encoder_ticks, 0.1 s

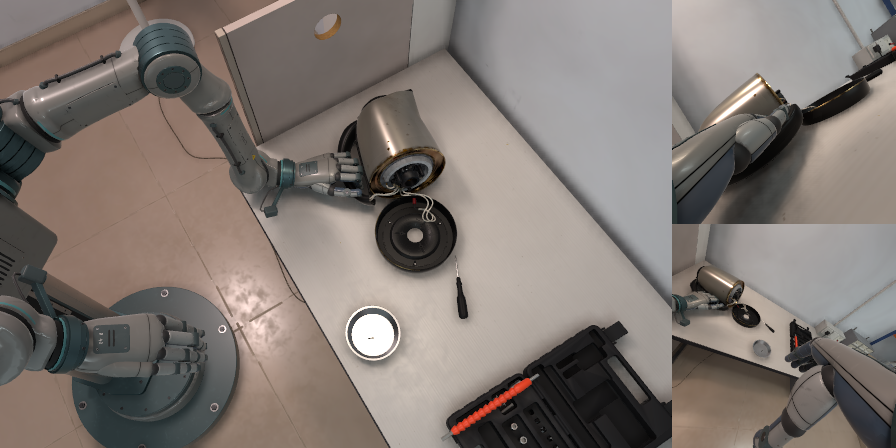R joints 147 39 64 124 85 65 -143, 432 -1 330, 0 0 -100, 89 46 0, 93, tips 15 -10 122, 21 103 119, 4 105 123, -13 105 119, -28 101 98. L joints 108 41 -5 99 -43 81 -19, 548 456 -11, 61 12 -78, -70 -39 -61, 0, tips 59 -98 79, 23 -82 109, 5 -76 113, -13 -72 107, -32 -75 96. Torso joints 762. Camera 757 -51 1079, -18 36 -92, 95 32 -6
3717,2495,2772,3456,3017,2784,419,93,15,-10,122,21,103,119,4,105,123,-13,105,119,-28,101,98,3276,2518,1993,3175,1562,2968,1829,0,59,-98,79,23,-82,109,5,-76,113,-13,-72,107,-32,-75,96,762

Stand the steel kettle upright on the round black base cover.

3715,2492,2772,3452,3017,2784,418,93,15,-10,122,21,103,119,4,105,123,-13,105,119,-28,101,98,3273,2520,1995,3171,1566,2954,1838,0,56,-100,78,22,-74,107,5,-71,111,-13,-68,105,-32,-71,95,762
